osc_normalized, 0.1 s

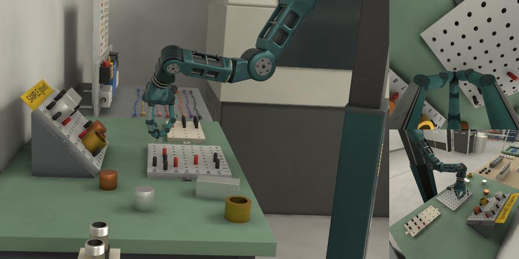R 464 233 81, 0 -1 -100, -82 58 0, 5, tips 0 -10 151, 11 6 151, -9 5 151. Base. Camera -238 1686 499, 36 -90 -24, -92 -38 6

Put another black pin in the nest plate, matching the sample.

[-0.001, 0.012, -0.059, 0.000, 0.000, 0.000, 0.82, 0.000, 0.000, 0.000, 0.000, 0.000, 0.000, 0.000, 0.000, 0.000, 0.000, 0.000, 0.000]
